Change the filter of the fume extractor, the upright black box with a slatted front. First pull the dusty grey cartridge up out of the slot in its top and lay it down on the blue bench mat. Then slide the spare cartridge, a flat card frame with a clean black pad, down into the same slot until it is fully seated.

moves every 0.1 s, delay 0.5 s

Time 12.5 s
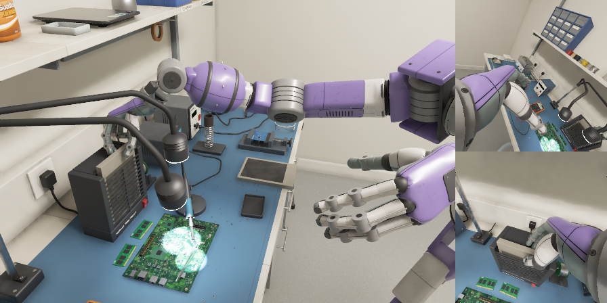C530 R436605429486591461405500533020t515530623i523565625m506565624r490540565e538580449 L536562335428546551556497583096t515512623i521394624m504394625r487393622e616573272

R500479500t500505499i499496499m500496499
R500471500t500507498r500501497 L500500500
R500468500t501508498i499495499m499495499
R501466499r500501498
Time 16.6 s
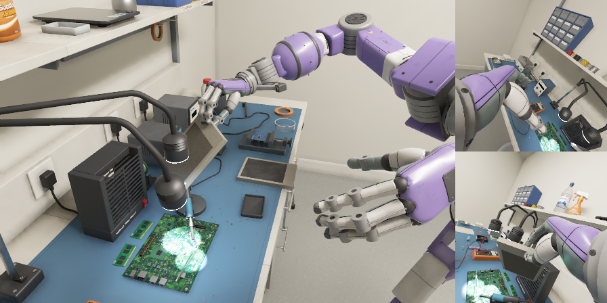C530 R492589433460572443440433457009t517536624i524560625m507560625r490543555e589550497 L536562336428546551556497583096t515512623i521394624m504394625r487393622e616573272

R509531468494478499500
R507525475495483499500
R505522482497488500500
R504521489498493500500
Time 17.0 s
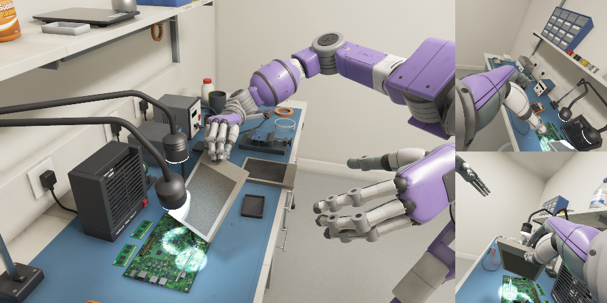C530 R498606417488565425460427444009t517536624i524560625m507560625r490543555e572564492 L536562336428546551556497583096t515512623i521394624m504394625r487393622e616573272

R502519495499497500500
R501517498t501509497i499495499m499495498
R499509500501500500500t500502500i500499500m500499500
R499504501502500499500t500499500i500501500m500501500
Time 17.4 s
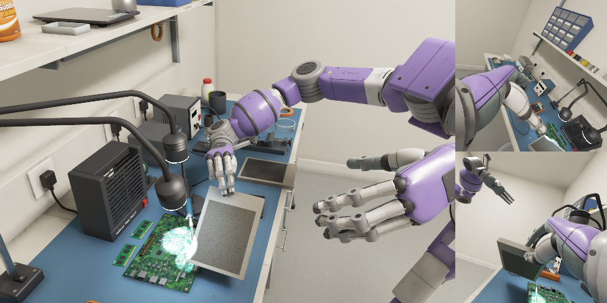C530 R502618404514557419478422441009t517536624i524560625m507560625r490543555e559580481 L536562335428546551556497583096t515512623i521394624m504394625r487393622e615573272

R500504503503500499500t500499500i500501500m500502500
R501509505504500499500t500498500i500502500m500502500
R501512506505500499500t500498500i500503500m500503500
R502515506505500498500t500492500i500507500m500507500r500499503e498498499
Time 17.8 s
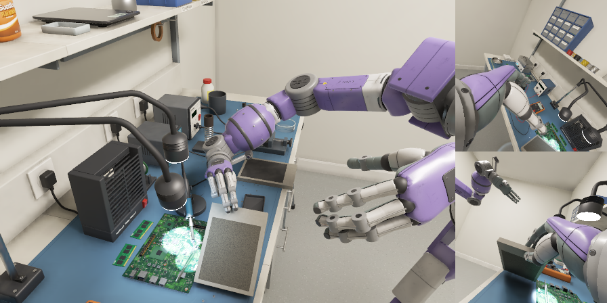C530 R504627401519556419482421441009t517536624i524560625m507560625r490543555e556586475 L536562335428546551556497583096t515512623i521394624m504394625r487393622e616573272

R502517505506500498500t499487500i500512500m500512500r500499505
R501519505507500498500t499485500i500513500m500513500r500499506
R501519503507500498500r500499505
R500520502506500499500r500499505
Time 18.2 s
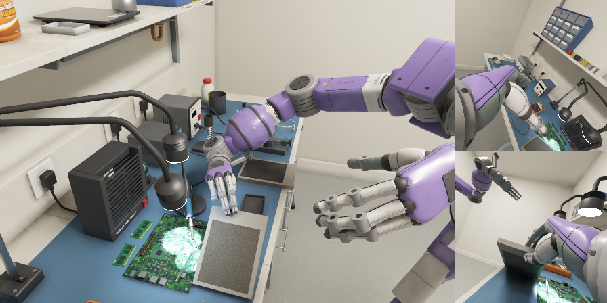C530 R504629402520559422481424438013t516534624i524562626m507562625r490543555e556587475 L536562335428546551556497583096t515512623i521394624m504394625r487393622e616573272

R500519501506500499500r500499504
R500518500505500498500r500499503
R500515500505500498500
R500513499504500499500
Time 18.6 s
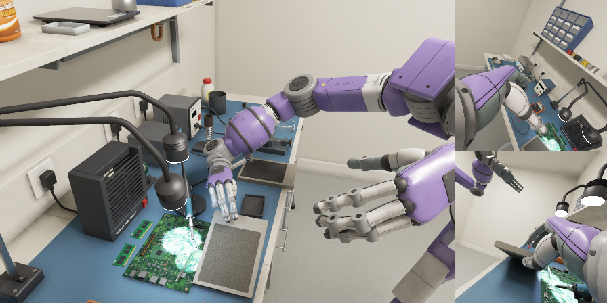C530 R505636405522564427479430432037t516521624i524573626m507573626r490542560e555587475 L536562335428546551556496583096t515512623i521394624m504394625r487393622e616573272

R499509499503500500500
R500506501
R501503505
R503501509
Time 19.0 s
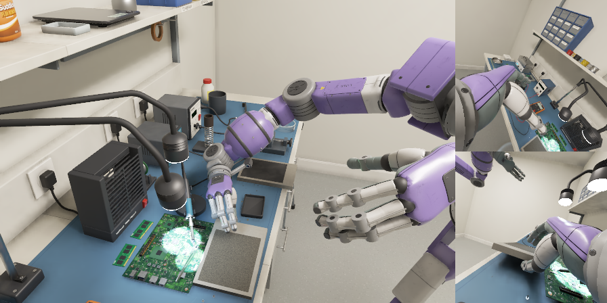C530 R505645406524570432477436426047t515516624i524578626m507578626r490541565e554589473 L536562335428546551556497583096t515512623i521394624m504394625r487393622e615573272

R504499513
R504498513t499498501
R502499508
hold
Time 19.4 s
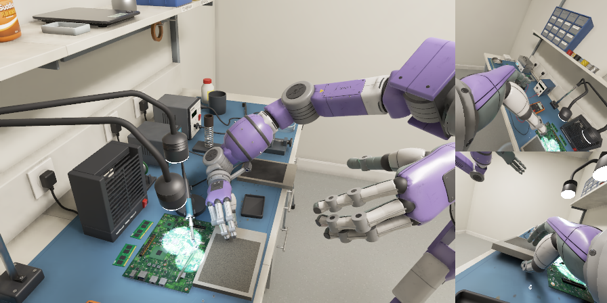C530 R505649406524572435477440424047t515516624i524578626m507578626r490540566e554590471 L536562335428546551556497583096t515512623i521394624m504394625r487393622e615573272

R500500500
hold
R501498501500501500500t500505500i500495500m500495500
R504492505497504502500t500506500
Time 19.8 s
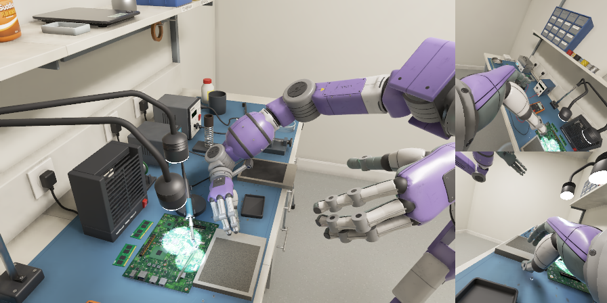C530 R506649410524572435477440424046t515516624i524578626m507578626r490540566e555589473 L536562336428546551556497583096t515512623i521394624m504394625r487393622e616573272

R508485510494507505500i500494500m500495500
R514481514491510508500t500505499i499497500
R520481517490514509500t500501500i500499500
R527484519489517511500
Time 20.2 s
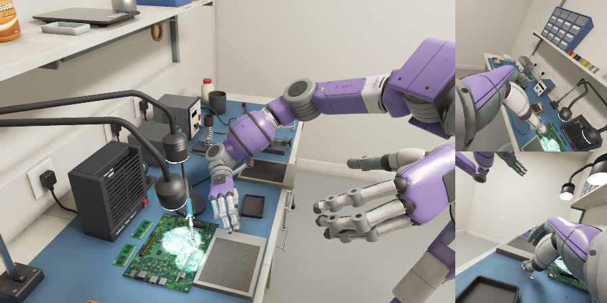C530 R506649411524572435477440424047t515516625i524578626m507578626r490540566e555589474 L536562335428546551556496583096t515512623i521394624m504394625r487393622e616573272

R534488522490520512500t500499500
R540492524492522512500
R544497526495524511500
R547501527496524511500
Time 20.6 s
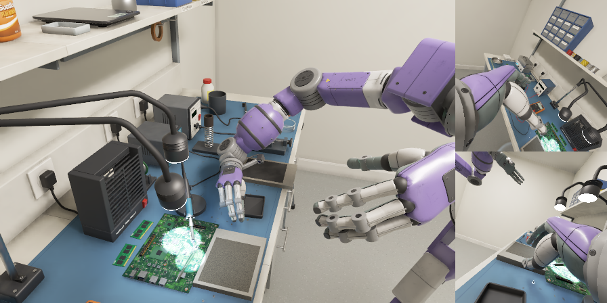C530 R510642415510567427474431433034t515523625i524571626m507572625r490540566e561584481 L536562335428546551556496583096t515512623i521394624m504394625r487393622e616573272

R547505528496524511500
R546509529496524511500
R545513530496524511500
R543516531496523511500
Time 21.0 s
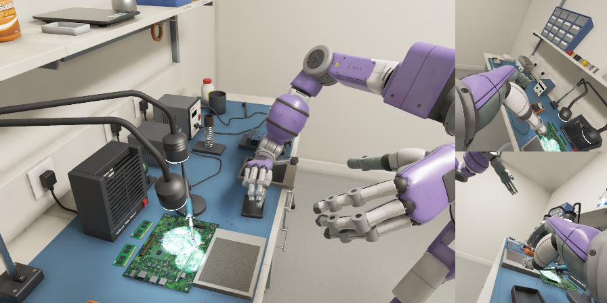C530 R523637424477557421469419450034t515522625i524572626m507572625r490540566e571570491 L536562335428546551556496583096t515512623i521394624m504394625r487393622e616573272

R537516528496520510500
R525512519497514508500
R514507510498508505500
R509505506498506504500e508515500
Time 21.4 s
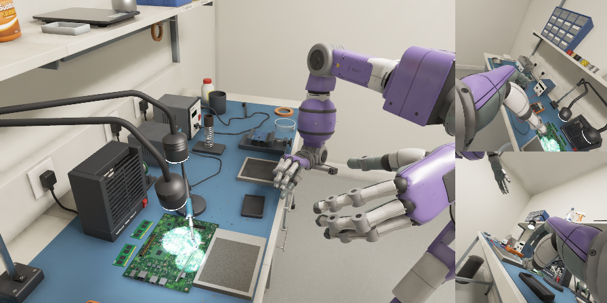C530 R541639437443548433467412466034t515522624i524572626m507572625r490540566e574566493 L536562335428546551556496583096t515512623i521394624m504394625r487393622e616573272

R509505507498506503500e515512504
R509506508498506503500e520511506
R509505509499505503500e522508507
R509504509499506503500e522508506
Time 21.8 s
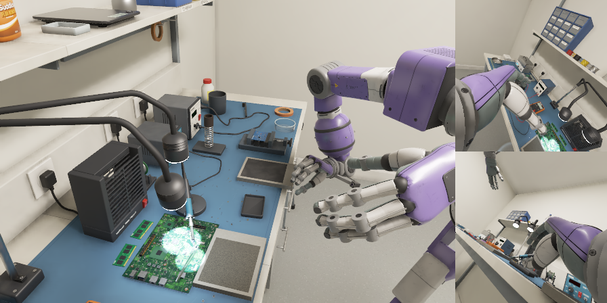C530 R553644447423537448471407477035t515522624i524572626m507572625r490540566e575580492 L536562336428546551556497583096t515512623i521394624m504394625r487393622e616573272

R511507512498508504500e530512506
R515511521497513507500e548520506
R519514531497518510500e565525503
R518515539497522512500e572529496
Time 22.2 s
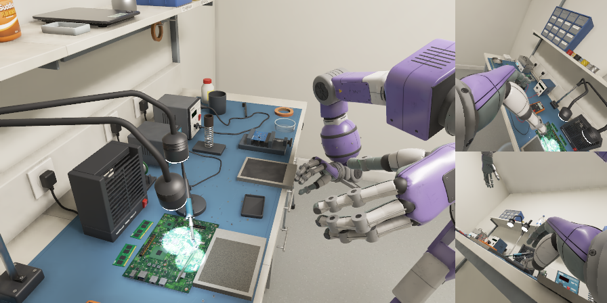C530 R556646451417532454473405482035t515522624i524572626m507572625r490540566e581586493 L536562336428546551556496583096t515512623i521394624m504394625r487393622e616573272

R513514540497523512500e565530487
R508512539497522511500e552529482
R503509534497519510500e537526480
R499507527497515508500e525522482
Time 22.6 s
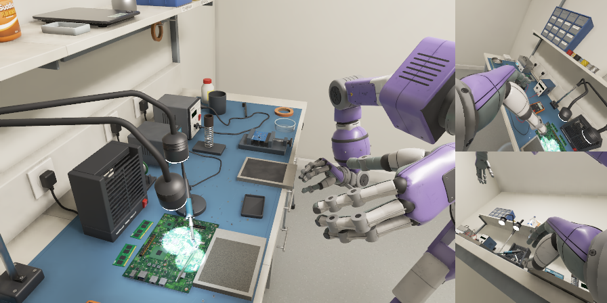C530 R561649458409524466479403488035t515522624i524572626m507572625r490540566e594591496 L536562335428546551556496583096t515512623i521394624m504394625r487393622e616573272

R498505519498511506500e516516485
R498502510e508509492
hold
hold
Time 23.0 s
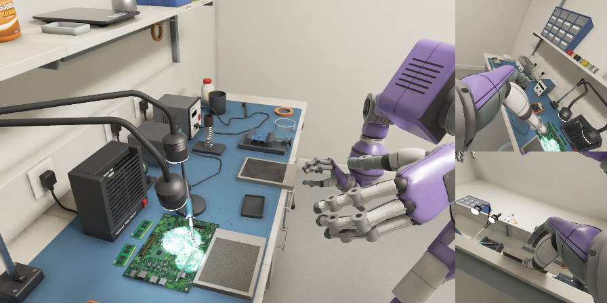C530 R566654476400507495493400497035t515522624i524572626m507572625r490540566e620603492 L536562335428546551556496583096t515512623i521394624m504394625r487393622e616573272

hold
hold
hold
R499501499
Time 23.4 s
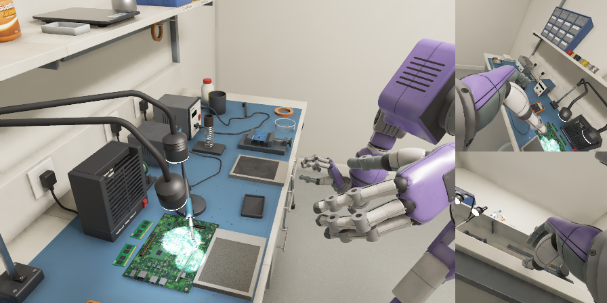C530 R566655483400500507500400499035t515522624i524572626m507572625r490540566e628610486 L536562335428546551556496583096t515512623i521394624m504394625r487393622e616573272

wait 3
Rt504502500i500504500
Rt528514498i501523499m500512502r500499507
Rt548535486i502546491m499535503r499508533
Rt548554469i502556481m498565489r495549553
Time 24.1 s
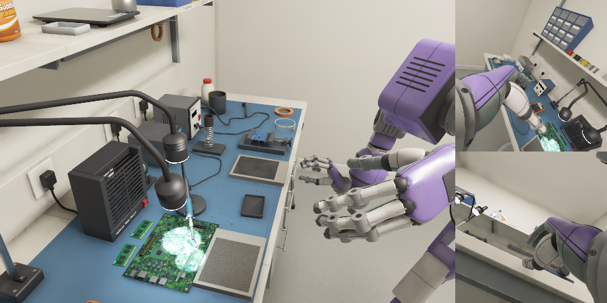C530 R565655483400500507500400499035t515522624i524572626m507572625r490540566e628610486 L536562335428546551556497583096t515512623i521394624m504394625r487393622e616573272

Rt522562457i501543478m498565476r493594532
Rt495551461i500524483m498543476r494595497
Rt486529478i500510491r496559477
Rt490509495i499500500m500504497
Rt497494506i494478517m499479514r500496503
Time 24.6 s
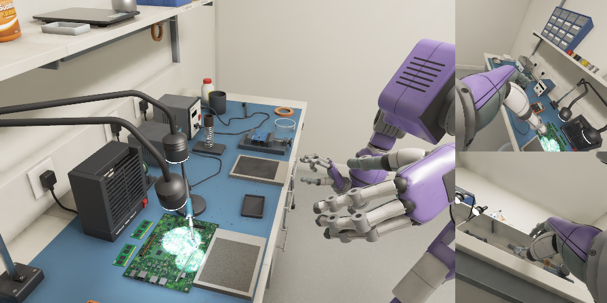C530 R565655483400500507500400499043t553543619i526605622m506595629r489541588e628610486 L536562335428546551556497583096t515512623i521394624m504394625r487393622e616573272

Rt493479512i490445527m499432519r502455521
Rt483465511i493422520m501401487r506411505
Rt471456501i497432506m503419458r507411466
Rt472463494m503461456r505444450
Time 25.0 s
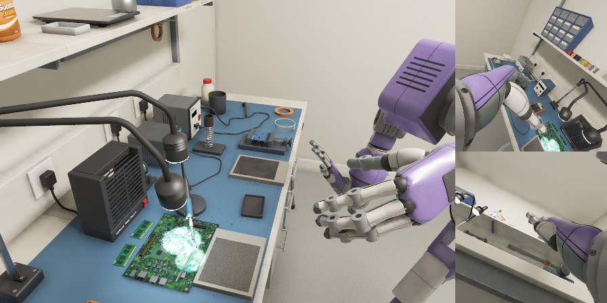C530 R565655483400500507500400499029t561601576i526639602m504651605r482642600e628610486 L536562335428546551556497583096t515512623i521394624m504394625r487393622e616573272

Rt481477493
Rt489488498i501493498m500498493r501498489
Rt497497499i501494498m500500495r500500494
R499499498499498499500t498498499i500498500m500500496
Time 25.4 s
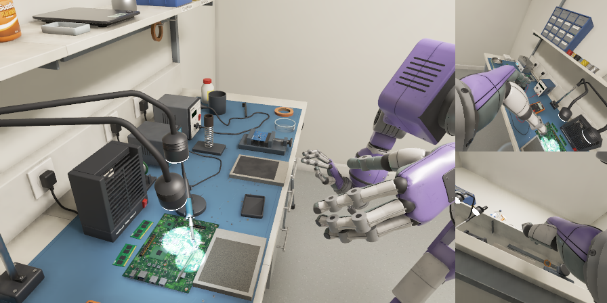C530 R565655483400500507500400499000t547576589i517575629m504563613r487574616e628610486 L536562335428546551556497583096t515512623i521394624m504394625r487393622e616573272

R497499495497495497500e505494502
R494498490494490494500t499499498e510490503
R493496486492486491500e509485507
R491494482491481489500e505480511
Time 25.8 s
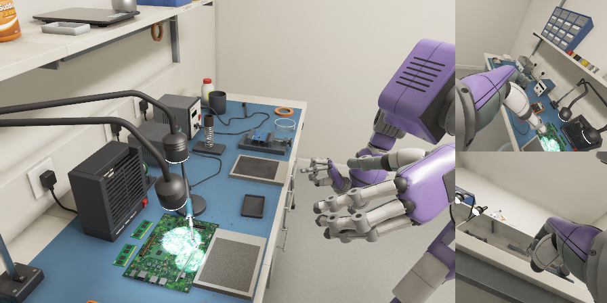C530 R565655483400500507500400499000t523545582i517548625m506543578r490540570e628610486 L536562335428546551556497583096t515512623i521394624m504394625r487393622e616573272

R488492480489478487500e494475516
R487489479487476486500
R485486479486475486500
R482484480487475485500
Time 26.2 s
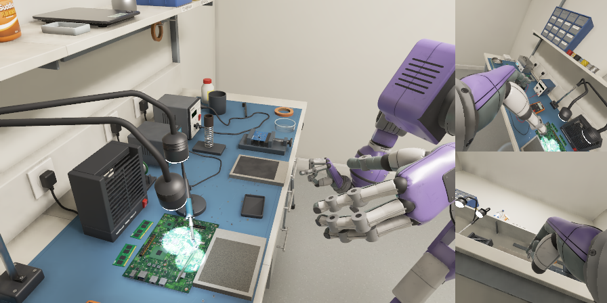C530 R564655479400506497493400505000t522544581i517547624m506544575r490540566e630608486 L536562335428546551556497583096t515512623i521394624m504394625r487393622e616573272

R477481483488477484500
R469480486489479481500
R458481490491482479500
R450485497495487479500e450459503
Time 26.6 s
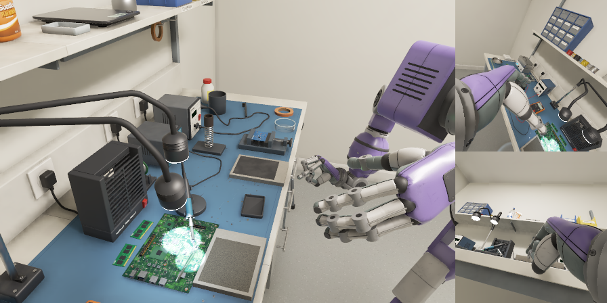C530 R559652470409522464471406516000t521544580i517546624m506544575r490540566e628598492 L536562335428546551556497583096t515512623i521394624m504394625r487393622e616573272

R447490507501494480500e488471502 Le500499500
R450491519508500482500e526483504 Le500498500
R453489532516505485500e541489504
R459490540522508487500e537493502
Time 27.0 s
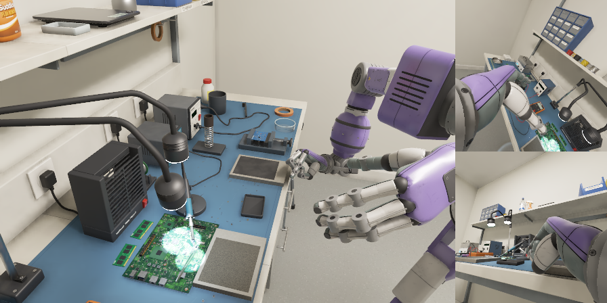C530 R549644462433533434443420517000t521544580i517546624m506544575r490540566e610583500 L536562336428546551556497583096t515512623i521394624m504394625r487393622e616573272

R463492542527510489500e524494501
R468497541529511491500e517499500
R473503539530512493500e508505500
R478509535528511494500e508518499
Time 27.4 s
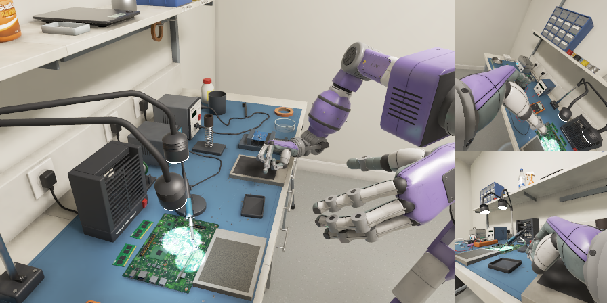C530 R528641465451553431421439509000t521544580i517546624m506544575r490540566e602569501 L536562335428546551556497583096t515512623i521394624m504394625r487393622e616573272

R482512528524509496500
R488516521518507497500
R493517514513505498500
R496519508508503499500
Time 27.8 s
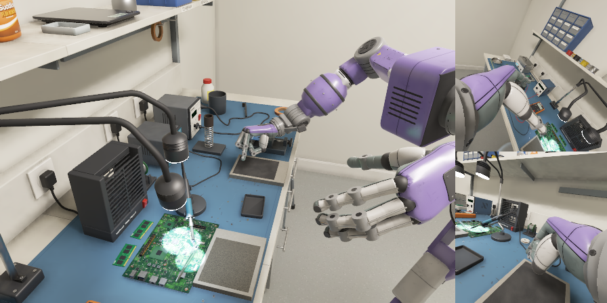C530 R514640482455580461413451499000t521544580i517546624m506544575r490540566e611567502 L536562335428546551556496583096t515512623i521394624m504394625r487393622e616572272

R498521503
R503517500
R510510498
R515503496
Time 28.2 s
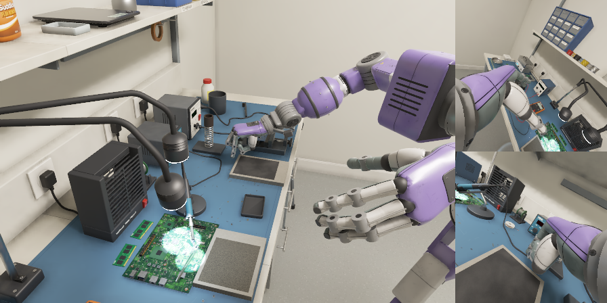C530 R507646493457590492410457495000t521544580i517546624m506544575r490540566e614576501 L536562336428546551556497583096t515512623i521394624m504394625r487393622e616573272

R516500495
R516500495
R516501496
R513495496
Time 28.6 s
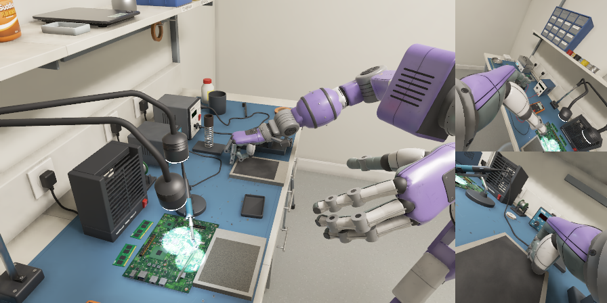C530 R507653494458591497410458494000t521544580i517546624m506544575r490540566e614586499 L536562336428546551556496583096t515512623i521394624m504394625r487393622e616573272

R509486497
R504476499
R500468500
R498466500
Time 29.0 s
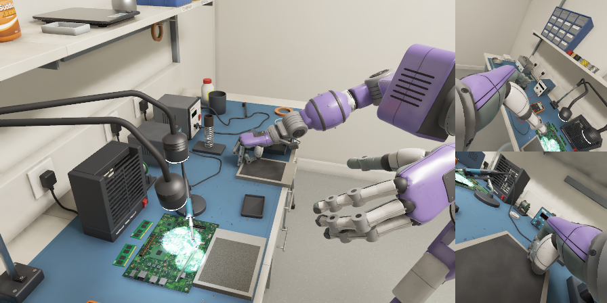C530 R514654492457590497410457495000t521544580i517546624m506544575r490540566e621588498 L536562335428546551556497583096t515512623i521394624m504394625r487393622e616573272

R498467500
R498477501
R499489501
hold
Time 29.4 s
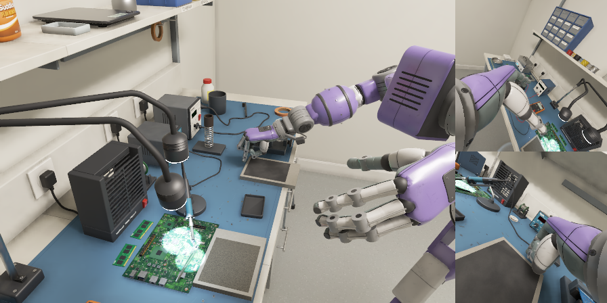C530 R517647491458590497410457495000t521544580i517546624m506544575r490540566e626585498 L536562335428546551556497583096t515512623i521394624m504394625r487393622e616573272

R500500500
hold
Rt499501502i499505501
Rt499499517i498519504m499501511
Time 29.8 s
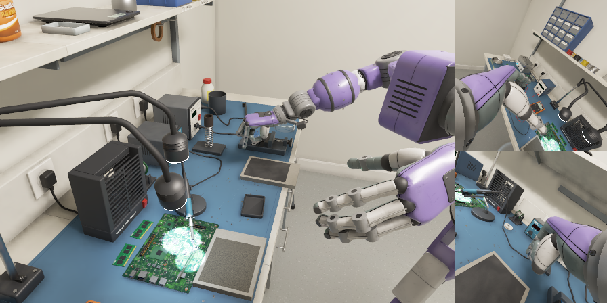C530 R516635492458591497410458495000t521544580i517546624m506544575r490540566e627575500 L536562335428546551556497583096t515512623i521394624m504394625r487393622e616573272

Rt496482538i500533505m499512532
Rt494458541i505551501m499541547
Rt495448525i506544497m500554538
Rt498460507i503524497m501544518
Rt500481499i503513497m501523503
Rt500493498m501513499
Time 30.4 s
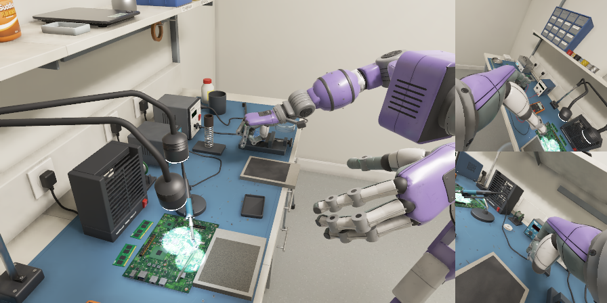C530 R516635492458590497410457495000t521544590i516554626m506543581r490540566e627574500 L536562335428546551556497583096t515512623i521394624m504394625r487393622e616573272

hold
hold
Rt500499500
hold
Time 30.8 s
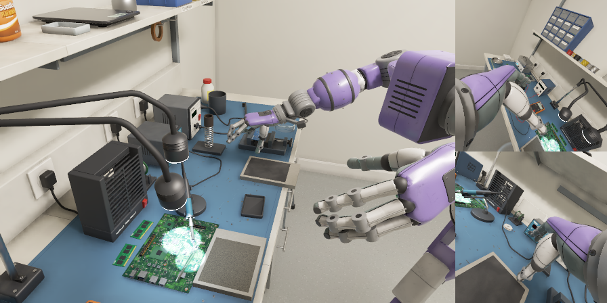C530 R516635492458590497410457495092t515492624i521600626m506596626r490540566e627574500 L536562335428546551556497583096t515512623i521394624m504394625r487393622e616573272

hold
hold
R511500499500500504500t500504501i501496500m500495500
R523500498500499508500t500509501i501491500m500489500
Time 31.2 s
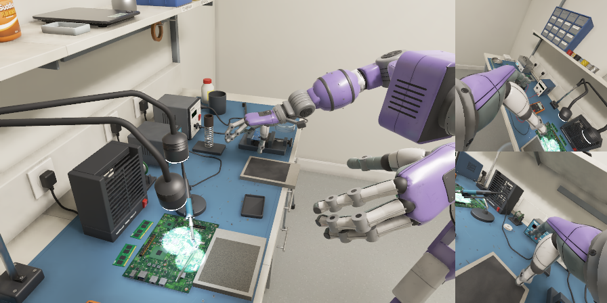C530 R516635492458590497410457495096t515488623i523604625m506606625r490540566e627574500 L536562335428546551556497583096t515512623i521394624m504394625r487393622e616573272

R536500497499499512500t500511501i500490500m500487500
R543500496498499515500t500513500i500493499m500487500
R547501494498499517500t500512500i500492499m500487500
R546501492499500517500t500512500i500489500m500488500
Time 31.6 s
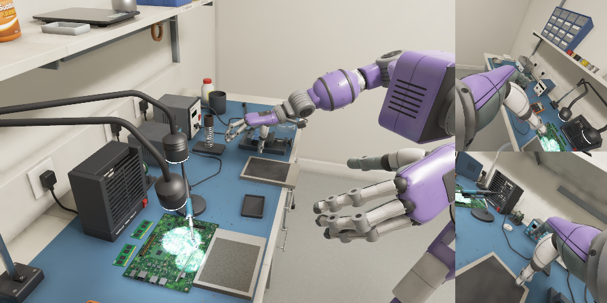C530 R516635492457590497410457494096t515488623i523604625m506606625r490540566e627574500 L536562335428546551556496583096t515512623i521394624m504394625r487393622e616573272

R546502492499501518500t500514500i500488500m500488500
R546504492499501518500t500512500i500488500m500488500
R546506491499501518500t500510500i500489500m500490500e529508472
R546508491499502519500t500502500i500495500m500496500
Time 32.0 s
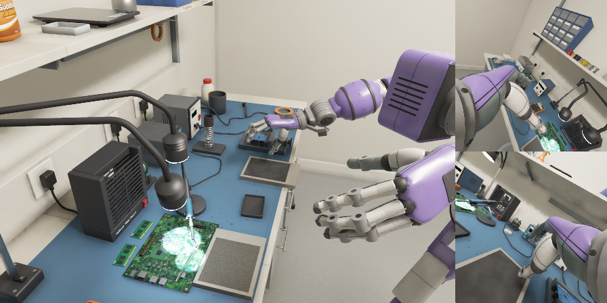C530 R531635490441581495419441494074t515502624i524592625m506591625r490540566e643579494 L536562335428546551556496583096t515512623i521394624m504394625r487393622e616573272

R544513492500503520500t500502500i500496500m500498500
R542520492500504521500t500503500i500498500
R535529492500504522500m500498500r500500499e498542475
R526537494500505523500t500501500m500499500e482548486
